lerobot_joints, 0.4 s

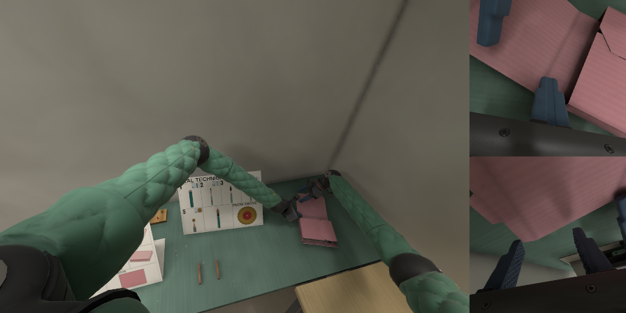R joints 45 19 -48 51 82 -77 -89, 902 -116 53, -15 60 -79, -98 -20 3, 62. L joints 73 14 -127 77 -10 -9 -83, 794 -127 16, 36 -64 -68, -88 -48 -1, 0. Torso joints 920. Base. Camera 147 28 909, 73 25 -64, 33 -94 0
{"right_j1.pos": 45.4, "right_j2.pos": 18.6, "right_j3.pos": -48.0, "right_j4.pos": 51.1, "right_j5.pos": 82.1, "right_j6.pos": -77.3, "right_j7.pos": -88.6, "right_grip.pos": 56, "left_j1.pos": 72.8, "left_j2.pos": 13.7, "left_j3.pos": -127.2, "left_j4.pos": 76.8, "left_j5.pos": -10.5, "left_j6.pos": -9.2, "left_j7.pos": -82.9, "left_grip.pos": 0, "t1.pos": 919.6, "forward.pos": 0.0, "left.pos": 0.0, "turn_left.pos": 0.0}

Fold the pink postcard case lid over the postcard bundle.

{"right_j1.pos": 41.7, "right_j2.pos": 22.7, "right_j3.pos": -46.7, "right_j4.pos": 61.8, "right_j5.pos": 80.6, "right_j6.pos": -72.8, "right_j7.pos": -87.8, "right_grip.pos": 55, "left_j1.pos": 72.7, "left_j2.pos": 12.7, "left_j3.pos": -128.5, "left_j4.pos": 75.7, "left_j5.pos": -9.6, "left_j6.pos": -8.8, "left_j7.pos": -82.6, "left_grip.pos": 0, "t1.pos": 918.4, "forward.pos": 0.0, "left.pos": 0.0, "turn_left.pos": 0.0}
